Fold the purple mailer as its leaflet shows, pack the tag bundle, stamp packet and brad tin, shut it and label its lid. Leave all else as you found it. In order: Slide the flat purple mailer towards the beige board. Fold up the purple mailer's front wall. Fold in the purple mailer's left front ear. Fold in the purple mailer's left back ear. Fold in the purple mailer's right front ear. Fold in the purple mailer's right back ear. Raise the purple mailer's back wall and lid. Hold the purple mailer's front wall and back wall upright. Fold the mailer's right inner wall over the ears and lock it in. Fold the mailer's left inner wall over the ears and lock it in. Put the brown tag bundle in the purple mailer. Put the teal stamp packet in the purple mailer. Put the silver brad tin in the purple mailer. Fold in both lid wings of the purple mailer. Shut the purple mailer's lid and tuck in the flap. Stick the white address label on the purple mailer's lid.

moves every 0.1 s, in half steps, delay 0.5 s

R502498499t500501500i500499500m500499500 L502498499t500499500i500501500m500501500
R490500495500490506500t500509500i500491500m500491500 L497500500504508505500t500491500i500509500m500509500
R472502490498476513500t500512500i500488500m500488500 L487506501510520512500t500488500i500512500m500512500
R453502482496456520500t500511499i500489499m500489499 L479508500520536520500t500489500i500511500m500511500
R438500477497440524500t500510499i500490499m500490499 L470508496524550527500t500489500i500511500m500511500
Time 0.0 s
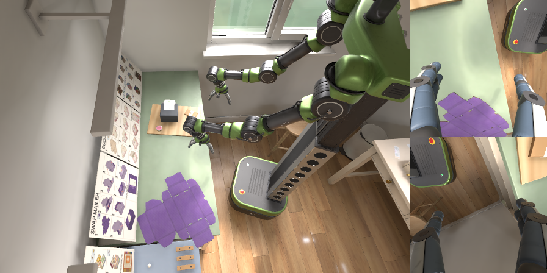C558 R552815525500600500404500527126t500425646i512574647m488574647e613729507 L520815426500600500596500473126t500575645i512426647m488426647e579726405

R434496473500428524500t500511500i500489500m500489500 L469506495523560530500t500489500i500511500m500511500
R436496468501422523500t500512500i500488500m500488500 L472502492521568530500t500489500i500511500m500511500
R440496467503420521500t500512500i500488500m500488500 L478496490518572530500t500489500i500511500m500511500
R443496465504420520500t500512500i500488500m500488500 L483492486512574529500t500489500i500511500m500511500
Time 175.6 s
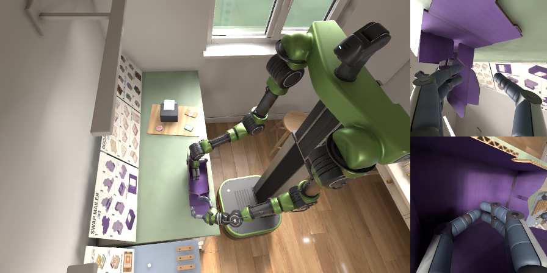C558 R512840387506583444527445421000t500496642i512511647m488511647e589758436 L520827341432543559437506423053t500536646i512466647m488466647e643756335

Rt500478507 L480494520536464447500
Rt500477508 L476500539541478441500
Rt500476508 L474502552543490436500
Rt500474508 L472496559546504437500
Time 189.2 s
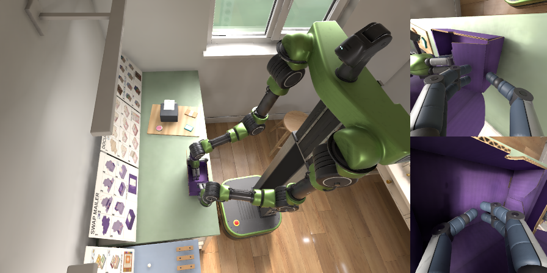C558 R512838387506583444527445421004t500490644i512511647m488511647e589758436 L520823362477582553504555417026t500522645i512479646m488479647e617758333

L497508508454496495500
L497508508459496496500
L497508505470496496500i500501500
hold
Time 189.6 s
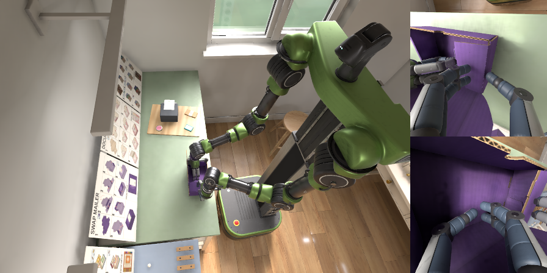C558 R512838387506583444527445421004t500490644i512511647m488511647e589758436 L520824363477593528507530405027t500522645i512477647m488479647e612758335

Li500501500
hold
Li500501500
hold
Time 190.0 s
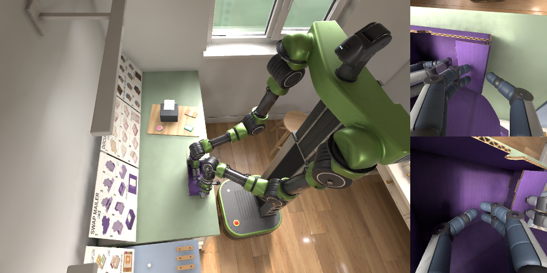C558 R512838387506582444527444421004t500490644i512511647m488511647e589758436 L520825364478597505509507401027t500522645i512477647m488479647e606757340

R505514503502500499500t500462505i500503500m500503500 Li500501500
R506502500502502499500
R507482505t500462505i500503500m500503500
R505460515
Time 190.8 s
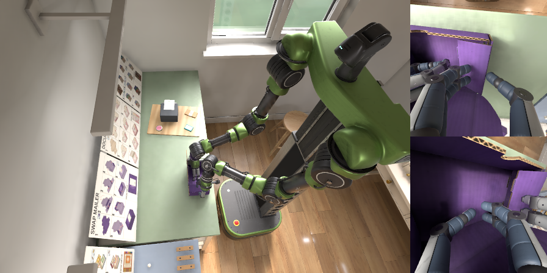C558 R512836386506582444526444421015t500481646i512514647m488514647e590758436 L520826364479598503510505401026t500522645i512479647m488479647e605757341

R501450568500512506500t500525497
R498476586502514509500t500523496
R497502579504512507500t500516497 Li500501500
R498520552
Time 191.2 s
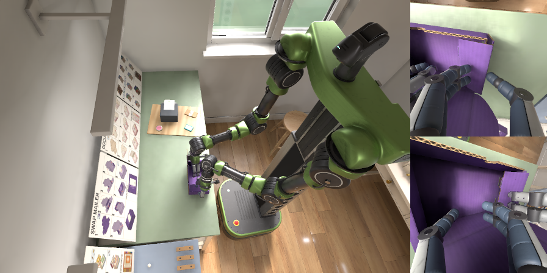C558 R512825391505583444525445421042t500455650i512515647m488515647e594758438 L519826364479598503510505401027t500523645i512479647m488479647e605757341

R501532523 Lt500499500
R501534507
R501528502
hold
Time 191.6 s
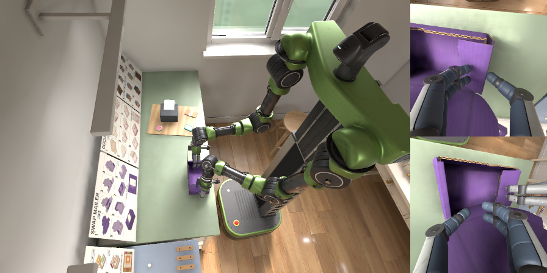C558 R511819403498583444522446419016t500481646i512515647m488515647e600758440 L520826364479598503510505401027t500523645i512479646m488479647e605757341

Rt500494502
Rt500492503
Rt500490504 Li500501501
Rt500488505
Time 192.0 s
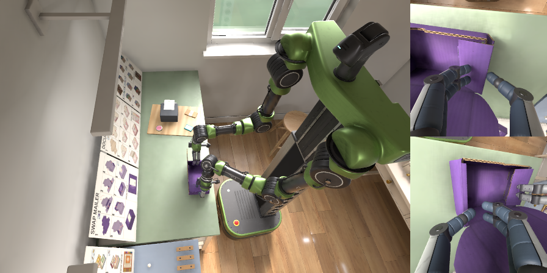C558 R511824407496583445521447418008t500489644i512515647m488515647e601758440 L520826364479598503510505401027t500523646i512479646m488479647e605756341

Rt500487505 Lt500499500
Rt500486505 Li500501500
Rt500485505
Rt500483505 Lt500499500
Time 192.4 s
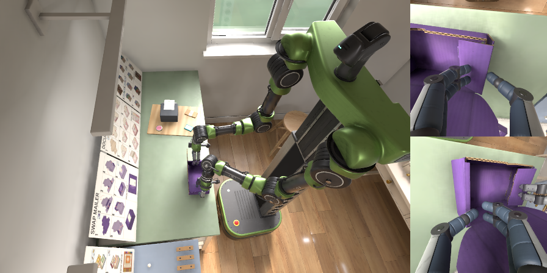C558 R511824407496584445521447418006t500491643i512515647m488515647e601758440 L520826364479598502510505401027t500523646i512479646m488479647e605756341

R504506499t500482506
R506498500500502500500t500481506
R508492503500504500500t500481506
R507494508t500481505 Li500501499
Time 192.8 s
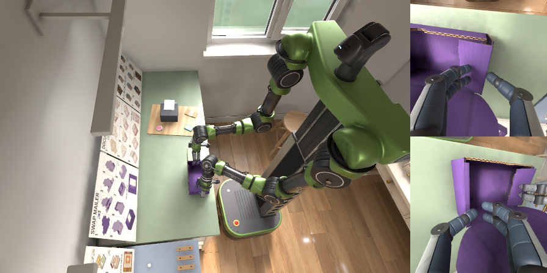C558 R511824407496584445521447418007t500490643i512515647m488515647e601758440 L520826364479598503510505401026t500522646i512479647m488479647e605756341

R505502512t500485503
R504514510t500488502
R504522510
R504528507t500489502
R504528505t500487503 L497502503494504505500
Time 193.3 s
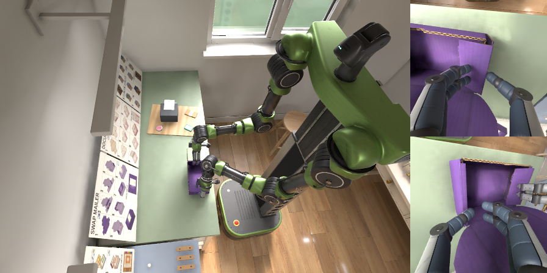C558 R511822407495584445520447417015t500483647i512515647m488515647e602758441 L519826363479598503510505401026t500522646i512479647m488479647e605757341

Rt500484504 L485506510480510517500
Rt500482505 L473510515468514528500t500500499
Rt500480506 L468514515458514531500
Rt500479506 L467518508454518529500
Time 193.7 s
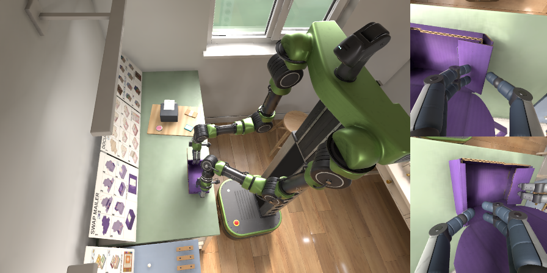C558 R511823408495583445520447417010t500487644i512515647m488515647e602758441 L520826364479598503510505401026t500522646i512478646m488479647e605756341

Rt500478506 L470522502453526522500t500496499i500499502m500501500
Rt500477506 L476526497452536512500t500491498i500501502m500504499
Rt500476506 L482530492450540501500i500501502
Rt500475507 L488534486448540492500
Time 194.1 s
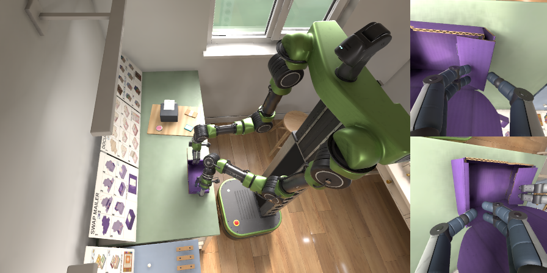C558 R511824408494584445520447417008t500489643i512515647m488515647e601758440 L517826365467594491504492400029t500525646i512479645m488479647e605756343

Rt500474507 L493536482447540485500t500493498m500502499
Rt500473507 L494538478446538481500t500495499
Rt500472506 L498538473443530478500
Rt500469506 L502534472448520479500t500498500i500498507m500501500
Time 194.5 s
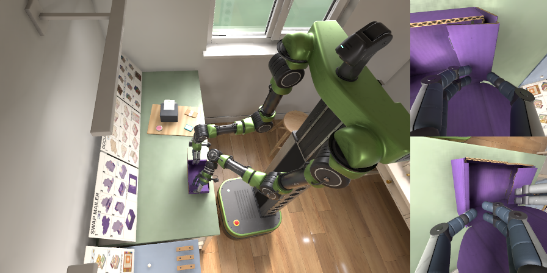C558 R511824408494583445520447418008t500489643i512515647m488515647e601758440 L513826367456586475489467406025t500523645i512479642m488482646e603755347

Rt500467506 L505528469464512486500t500505502i500496507m500495502
R504518502t500465506 L505526469478506493500i500492508
Rt500464506 L507526468i500490508m500494502
Rt500462506 Lt500502500i500488509m500493502
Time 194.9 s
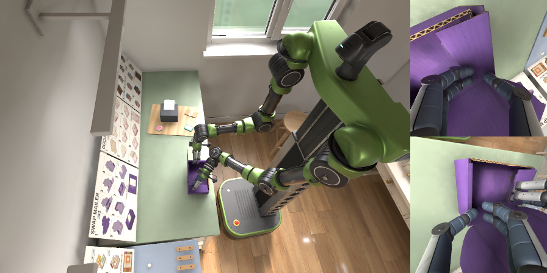C558 R511824408494583445520447418006t500491644i512515647m488515647e601758441 L512827368457581461467445423016t500517644i512486638m488483645e599753352

Rt500461506 L507528468496500498500i500487510m500492503
Rt500461506 L507528468i500485510m500491503
Li500483510
L505528466t500503500i500475511m500488502
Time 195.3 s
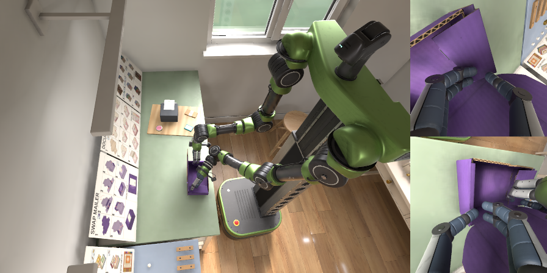C558 R511824408494583444520446418006t500491643i512515647m488515647e601758441 L511827368459577452460437433018t500521646i512489639m488484645e596752356

L502514475t500509500i500465510m500480501
L498496486497500500500t500508500i500462509m500479501
L498492489506494500500i500461508m500481501
L501496486516488500500i500461505m500487500
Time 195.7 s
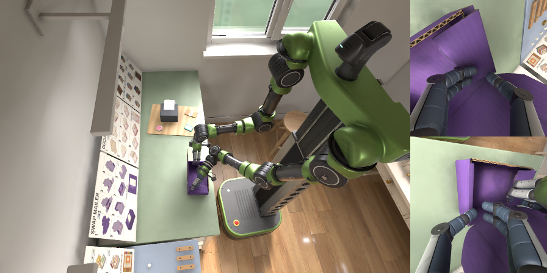C558 R511824408494583444520446418007t500490644i512515647m488515647e601758440 L512827368459577452461437433020t500522645i512489641m488482646e595751356

L505502485526480499500i500462503m500501500
L510508484530476498500i500462502m500508500
L513512481533474498500i500465501m500510500
L514514480534474497500i500469500
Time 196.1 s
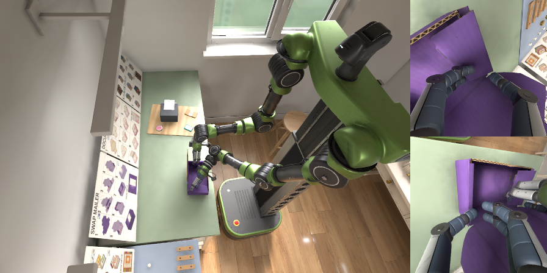C558 R511824408495583445520446418008t500489644i512515647m488515647e601758440 L511825367459577451461437432041t500530645i512482645m488464647e596752355

L516516478534472497500
L518518481534472497500i500481499m500502500
L514516485540470497500i500497499
L515514487550470494500i500521500m500501500
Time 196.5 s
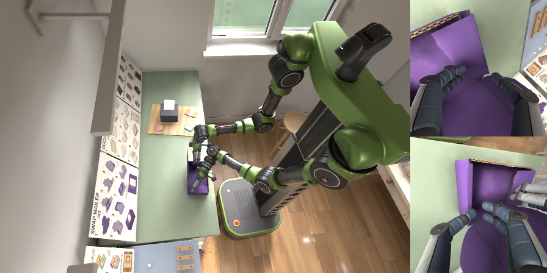C558 R511824408495583445520447418009t500489644i512515647m488515647e602758440 L512823366465585460470450419047t500531645i512466648m488466647e598753351

L514518485560468493500i500525499
L512518487562466492500i500521499
L509516489547474493500i500516498
L505510493i500515498
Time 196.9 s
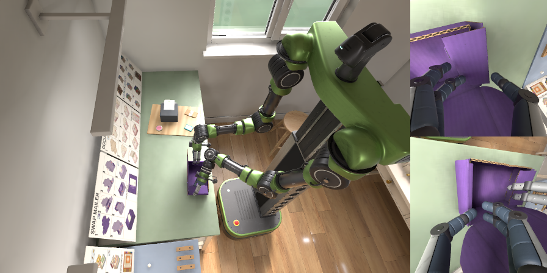C558 R511824408495583445520447418009t500489644i512515647m488515647e602758441 L515826363472592474484469406057t500531645i512443648m488470647e601755347

Li500513498
L499504498502498499500i500514498
Li500514498m500501500
Li500515497
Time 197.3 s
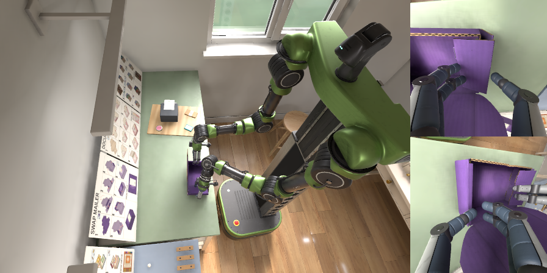C558 R511824408495583445520447418009t500489644i512515647m488515647e602758441 L517828362478598502501502400048t500531645i512463647m488470647e604756341

Lt500495500i500504499m500505500
L499502498500502500500i500501499
L498502501503502500500t500495500
L498500504506502500500t500495500i500501500m500506500
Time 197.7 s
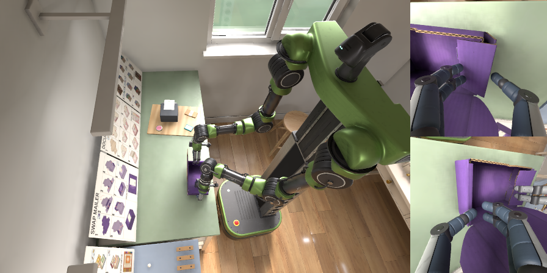C558 R511824408495583445520447418009t500489644i512515647m488515647e602758441 L517828362479598506504507400046t500531645i512465647m488470647e605757340

L500500506508502501500
L498498507510502499500t500501500m500506499
L498500510510502499500t500501500m500506499
L495500512504500499500t500491497i500506499m500506498
L493502514495498504500t500480493i500514497m500513496
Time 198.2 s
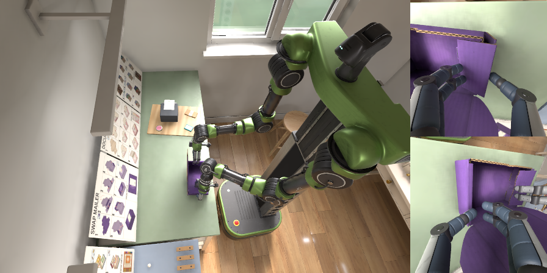C558 R511824408495583445520447418009t500489644i512515647m488515647e602758441 L517828362478597508503508400041t500526645i512465646m488471647e605757340

L489502512486494515500t500473489i500520495m500519494
L486504512477496525500t500482492m500517494
L484508512468508533500t500485495i500510498m500514496
L481510514464518531500t500490498i500502501m500506499
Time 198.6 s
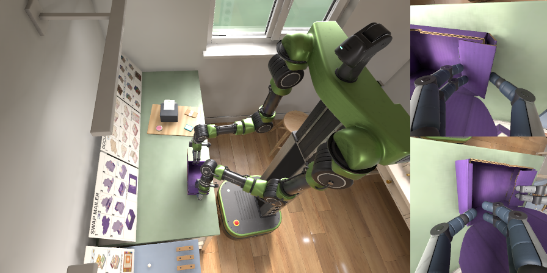C558 R511824408495583445520447418009t500488644i512515647m488515647e602758441 L517828363479597513502514401039t500526646i512465647m488476647e606757339

L484508512473516521500t500495500i500496502m500500501
Lt500498500i500493502m500497501
Lt500499500i500493501m500494502
Lt500500501i500494501m500493502
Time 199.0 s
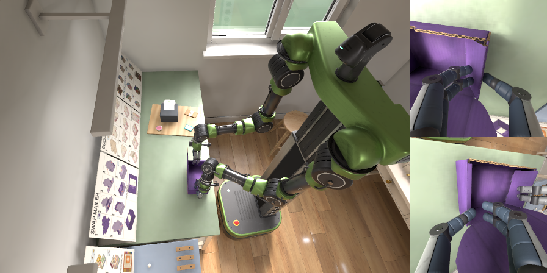C558 R511823408495584445520447417011t500486645i512515647m488515647e602758440 L516828363470595504504506400010t500513641i512484642m488488643e607757340

L494500505t500501501i500496501m500496501
Lt500501501i500497501m500497501
Li500497501
Lm500498501
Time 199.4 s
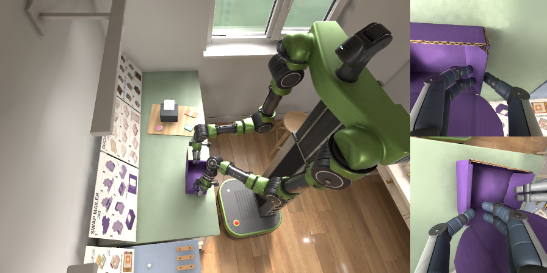C558 R511823408494584445520447417011t500486645i512515647m488515647e602758441 L515829364460591494496492400015t500515644i512479644m488487644e607757341

Lt500500499i500498501
hold
Li500499500m500499500
Lt500499500i500501500
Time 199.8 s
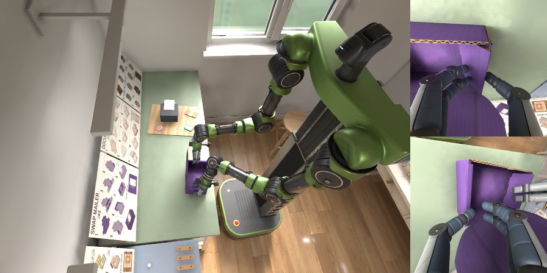C558 R511823408494584445520447417011t500486645i512515647m488515647e602758441 L514829365459591494496492400024t500519645i512474646m488482646e607757341

L493500501497506500500t500497500i500504499m500502499
L487498501492512499500t500495499i500507498m500504499
L482500500479520503500i500506498
L477504501467524508500i500503499
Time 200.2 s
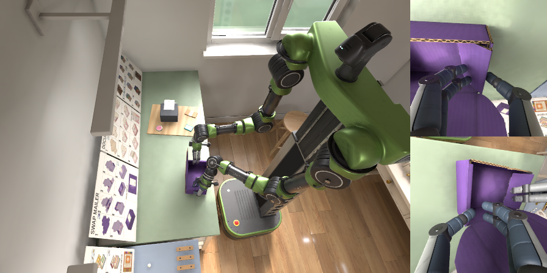C558 R511823408494584445520447417011t500486645i512515647m488515647e602758441 L514829365459591494496492400027t500520645i512471646m488481646e607757341

L481506503455530510500t500498500i500501500m500500501
L484508503448536508500t500499500i500499501
L491508502445540498500m500498500
L496510501444540490500t500499500i500499501
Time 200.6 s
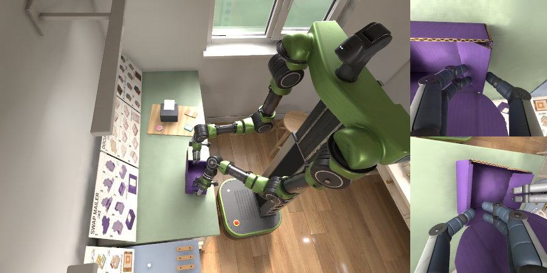C558 R511823408494584445520447417011t500486645i512515647m488515647e602758441 L513828365459591493492489401023t500518645i512474645m488482646e607757342

L500512500442532485500i500500501
L502514499440522483500i500501500
L503512497454512487500m500499501
R504526502500500497500 L502510496t500497499
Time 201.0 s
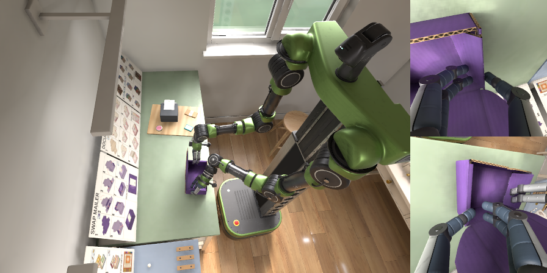C558 R511823408494584445520447417011t500486645i512515647m488515647e602758441 L510829364453585479476464410022t500518645i512474646m488483646e604756345

L502508496488502495500t500495498i500505499m500501500
Lt500494498i500507499
L500508494t500493498m500502499
Lt500491497i500509499m500503499
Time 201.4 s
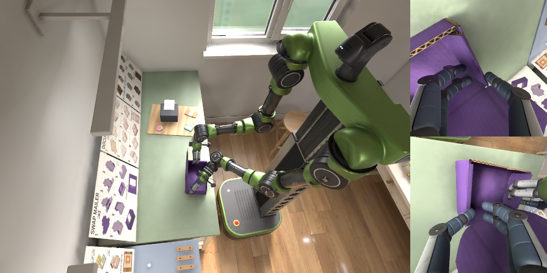C558 R511823408494583445520447418011t500486645i512515647m488515647e602758441 L510830364453580463460443428028t500520646i512469647m488482646e601754349

Lm500503499
L500506494497504497500
L502504496499508496500
L503502497498510494500
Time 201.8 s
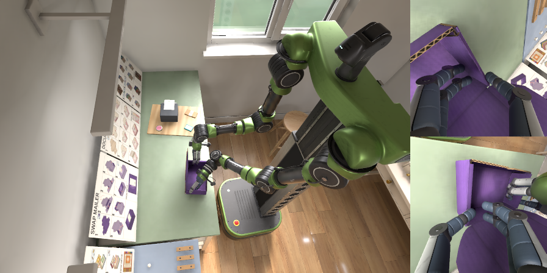C558 R511823408494583445520447418011t500486644i512515647m488515647e601758441 L510830365454577455457437436029t500521646i512467647m488482646e597753353

L504502499493512492500
L503502500489514491500
L504504502488516489500
L504506502488516489500
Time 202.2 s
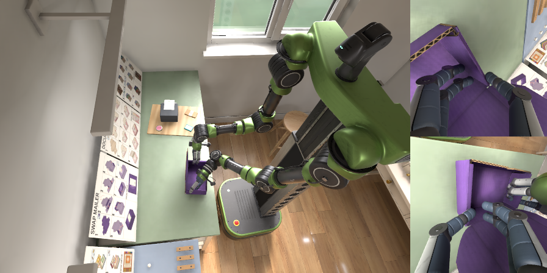C558 R511823408494583445520447418011t500486644i512515647m488515647e601758440 L510830365454577455456437436027t500520646i512467647m488485645e598753352

L504508502491514489500
L504508502493510492500t500489497i500511498m500501500
L501508502495508494500t500487496i500512498m500502499
L501508502
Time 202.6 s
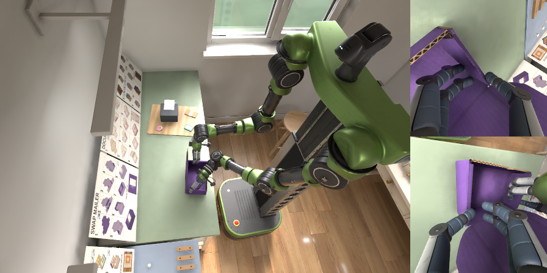C558 R511823408495583445520447418011t500486644i512515647m488515647e601758440 L510829365454577456451437440028t500521646i512466647m488485645e600754351

Lm500501500
hold
hold
L501506502493502495500
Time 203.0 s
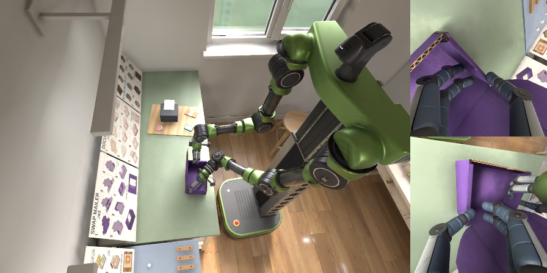C558 R511823408494583445520447417011t500486644i512515647m488515647e601758440 L511830365455577456445436446030t500523646i512467647m488485645e601754350

L500504503490504495500
L501504504488506492500t500487496i500511498
L501504504488510492500t500488496m500499500
L502506506488510492500
L501508504488508492500
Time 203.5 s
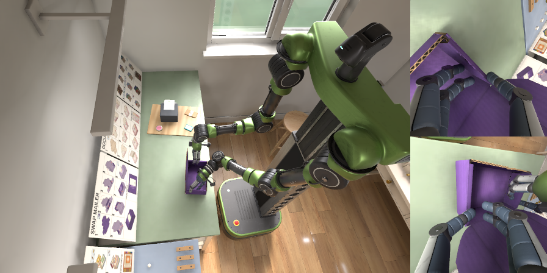C558 R511823408494583445520447417011t500486644i512515647m488515647e601758440 L511830365454577455444436447029t500523646i512467647m488486645e601754350

L501508504489506494500t500486496m500501500
L500508503492504494500t500484496i500513498
Lt500484495m500502499
L501508502496502495500
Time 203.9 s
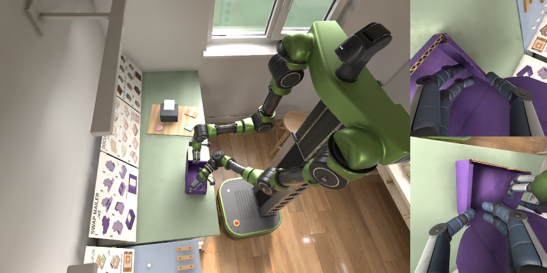C558 R511823408494583445520447417011t500486644i512515647m488515647e601758440 L511829365455575452442434452030t500523646i512466647m488486645e600754352

Lt500485495
hold
Lt500486496i500511498m500499501
hold
